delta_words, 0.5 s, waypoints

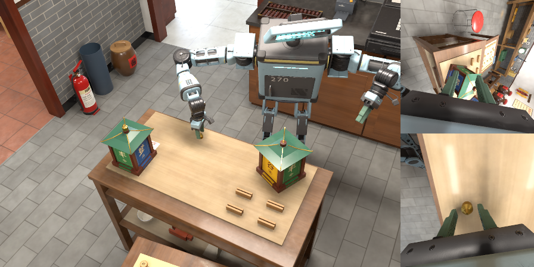R -139 1564 1510, 0 100 -1, -36 -1 -93, 47. L 594 1263 1241, -52 71 -48, -52 -71 -48, 40. Base. Camera 1609, -6 72 69, 100 9 0

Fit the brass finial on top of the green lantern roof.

R down 18 tipaway 0 L right 0
